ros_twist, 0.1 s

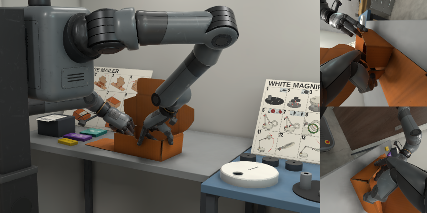R 472 -86 66, 47 10 -88, -35 93 -8, 71, tips 18 2 123, 30 116 119, 6 63 125, -13 40 67. L 529 107 35, 63 1 -78, -4 100 -2, 0, tips 17 -38 107, 24 -52 108, 6 -45 62, -14 -43 57. Base. Camera -765 -1060 494, 77 60 -19, 62 -79 1

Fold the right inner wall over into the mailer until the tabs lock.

right_twist: {linear: {x: -0.002, y: -0.002, z: -0.003}, angular: {x: -0.17, y: 0.20, z: -0.08}}
right_gripper: {position: 0.056}
right_thumb: {thumb_x: 0.000, thumb_y: 0.000, thumb_z: 0.000}
right_index: {index_x: 0.000, index_y: 0.000, index_z: 0.000}
right_middle: {middle_x: 0.000, middle_y: 0.000, middle_z: 0.000}
right_ring: {ring_x: 0.000, ring_y: 0.000, ring_z: 0.000}
left_twist: {linear: {x: 0.000, y: 0.000, z: 0.000}, angular: {x: 0.00, y: 0.00, z: 0.00}}
left_gripper: {position: 0.000}
left_thumb: {thumb_x: 0.000, thumb_y: 0.000, thumb_z: 0.000}
left_index: {index_x: 0.000, index_y: 0.000, index_z: 0.000}
left_middle: {middle_x: 0.000, middle_y: 0.000, middle_z: 0.000}
left_ring: {ring_x: 0.000, ring_y: 0.000, ring_z: 0.000}
cmd_vel: {linear: {x: 0.000, y: 0.000}, angular: {z: 0.00}}
